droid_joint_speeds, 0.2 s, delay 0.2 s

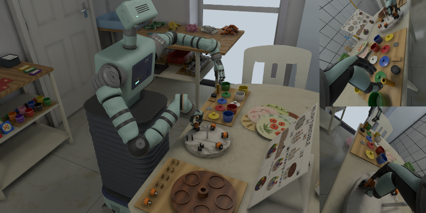R joints 48 29 -54 119 64 -87 45, 389 28 807, 0 0 -100, 50 87 0, 12, tips 13 22 104, 13 55 105, 5 38 53. L joints -25 74 27 113 116 -66 -19, 359 451 860, 0 0 -100, -79 62 0, 32, tips 13 -18 104, 20 -62 105, 5 -62 105. Torso joints 203. Base. Camera 819 -1021 1637, -44 72 -53, 87 48 -7

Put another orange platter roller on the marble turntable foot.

[-0.09, -0.02, -0.05, -0.08, -0.14, 0.13, -0.11, 1.00, 0.000, 0.000, 0.000, 0.000, 0.000, 0.000, 0.000, 0.000, 0.000, 0.00, 0.00, 0.00, 0.00, 0.00, 0.00, 0.00, 0.60, 0.000, 0.000, 0.000, 0.000, 0.000, 0.000, 0.000, 0.000, 0.000, 0.000, 0.000, 0.000, 0.00]
